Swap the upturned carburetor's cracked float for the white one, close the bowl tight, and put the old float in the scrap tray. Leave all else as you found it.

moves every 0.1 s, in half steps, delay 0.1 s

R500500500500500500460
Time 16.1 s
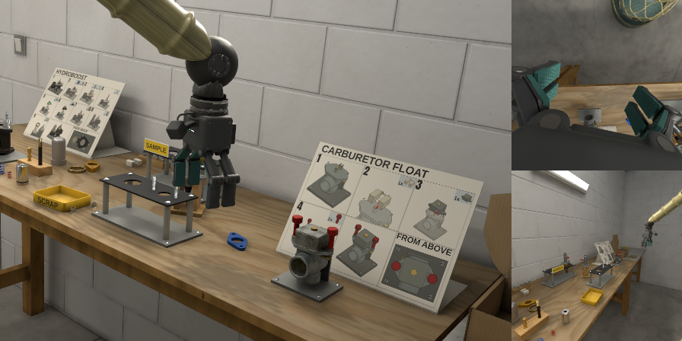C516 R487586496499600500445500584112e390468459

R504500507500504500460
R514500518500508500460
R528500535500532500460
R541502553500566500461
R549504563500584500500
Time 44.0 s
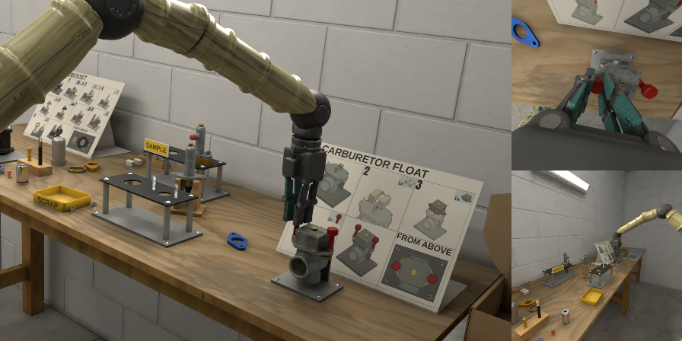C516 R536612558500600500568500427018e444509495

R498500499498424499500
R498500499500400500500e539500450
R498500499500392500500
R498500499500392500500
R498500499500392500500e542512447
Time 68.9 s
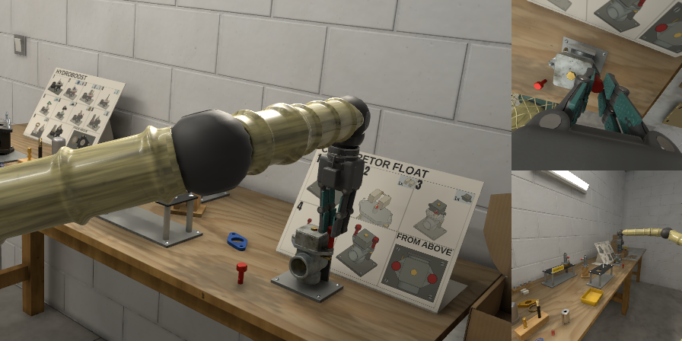C516 R554612544500600500580500440018e492552441

R500500500500500500512
hold
hold
hold
R498500501500508500500
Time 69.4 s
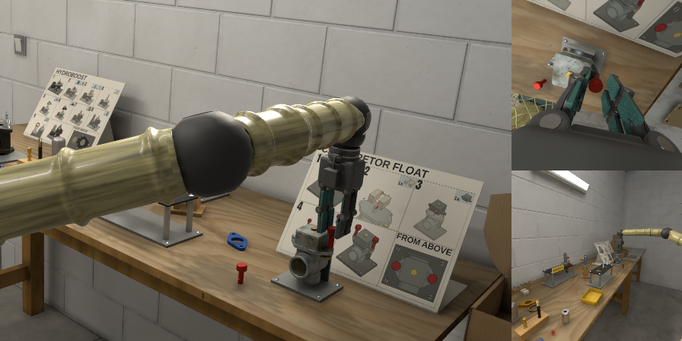C516 R554612544500600500580500440030e492553441

R498500501500544500500
R498500501502584501500e485460508
R498498501502602501500e474438518
R498496501500604500500
R499496502500604500500
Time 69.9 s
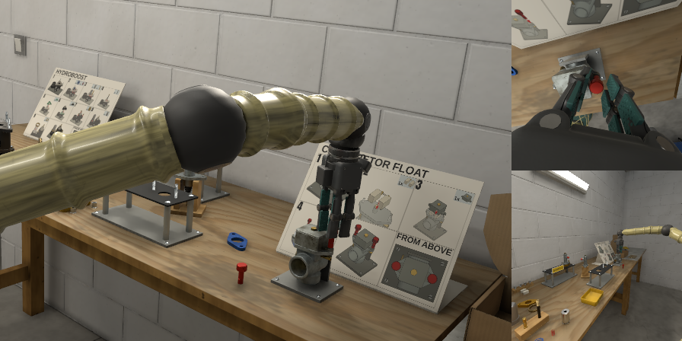C516 R554612544500600500529500404030e489545443

R500500500500604500500
R501500498500604500500e489478509
R498498501500604500500
R498498501500604500500
R500498500500602500500e488478513
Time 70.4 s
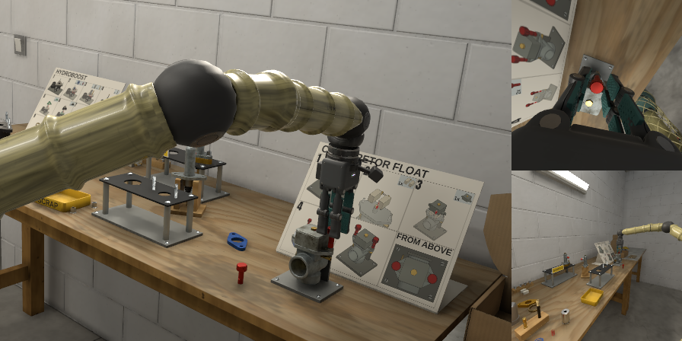C516 R554612544500600500435500424030e485537447

R500498500502602501500
R499500502502604501500
R498500501499606502500e484478520
R498496501499606502500
R498498499500608500500
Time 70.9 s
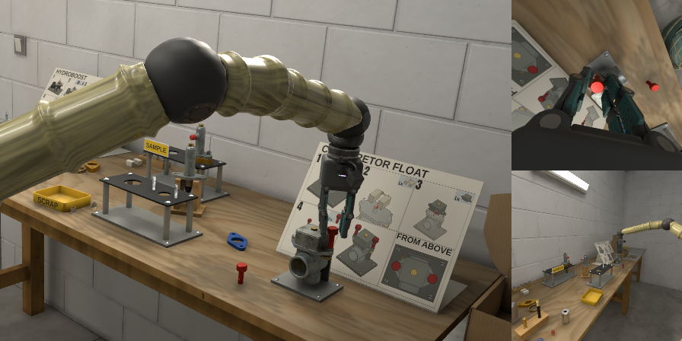C516 R554612544500600500401500513030e481531451

R500498500500610500500e481476524
R499498502500608500500
R500500500500608500500
R499500502500608500500e477476529
R498498501500610500500
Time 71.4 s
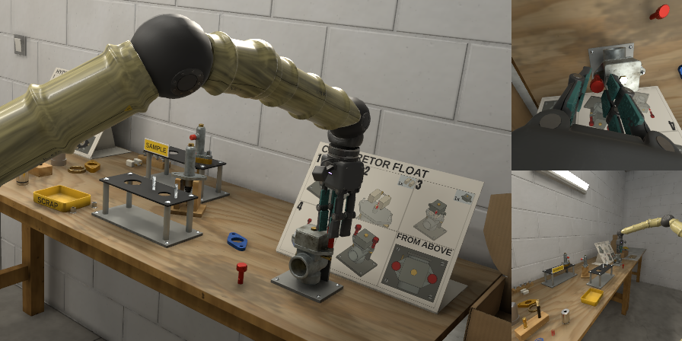C516 R554612544500600500461500592030e475524458

R498500499500610500500
R498500499500608500500e474482532
R500498500502608501500
R500498500502608501500
R499498502500608500500
